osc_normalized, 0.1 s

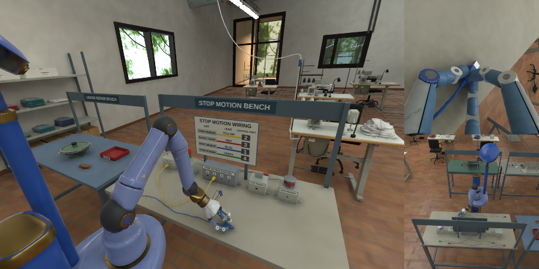R 379 -287 880, 9 -70 -71, -82 -46 35, 6, tips 0 -14 144, 3 2 139, -12 10 145. Base. Camera -237 -474 1604, 84 40 -37, 42 -91 -5

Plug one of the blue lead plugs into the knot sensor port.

[0.012, 0.001, 0.035, -0.025, -0.002, 0.019, 1.00, 0.000, -0.022, 0.016, 0.026, 0.018, 0.025, -0.028, 0.009, 0.025, 0.000, 0.000, 0.000]
